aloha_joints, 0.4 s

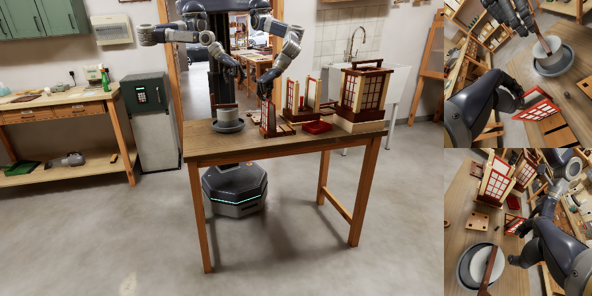R joints 67 84 -102 119 77 -46 4, 405 -146 1062, 0 0 -100, 64 77 0, 50, tips 15 14 124, 24 79 125, 6 80 126, -10 40 66, -21 40 59. L joints 2 74 -84 38 113 -70 -80, 556 -58 994, 0 -2 -100, 26 97 -2, 1, tips 15 -37 124, 23 -53 125, 6 -52 125, -10 -43 56, -22 -42 51. Torso joints 710. Base. Camera 1555 -679 1303, -84 32 -43, 39 92 -8
[0.039, 1.287, -1.467, 0.656, 1.972, -1.216, -1.388, 0.01, 0.015, -0.037, 0.124, 0.023, -0.053, 0.125, 0.006, -0.052, 0.125, -0.010, -0.043, 0.056, -0.022, -0.042, 0.051, 1.165, 1.474, -1.773, 2.079, 1.338, -0.800, 0.077, 0.53, 0.015, 0.014, 0.124, 0.024, 0.079, 0.125, 0.006, 0.080, 0.126, -0.010, 0.040, 0.066, -0.021, 0.040, 0.059, 0.710, 0.000, 0.000, 0.000]

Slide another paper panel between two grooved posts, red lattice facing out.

[0.081, 1.437, -1.441, 0.753, 2.014, -1.321, -1.254, 0.00, 0.016, -0.051, 0.119, 0.022, -0.046, 0.123, 0.005, -0.044, 0.121, -0.011, -0.044, 0.055, -0.022, -0.042, 0.051, 1.166, 1.474, -1.774, 2.079, 1.337, -0.800, 0.077, 0.53, 0.015, 0.015, 0.124, 0.024, 0.079, 0.125, 0.006, 0.080, 0.126, -0.010, 0.040, 0.065, -0.021, 0.039, 0.059, 0.710, 0.000, 0.000, 0.000]
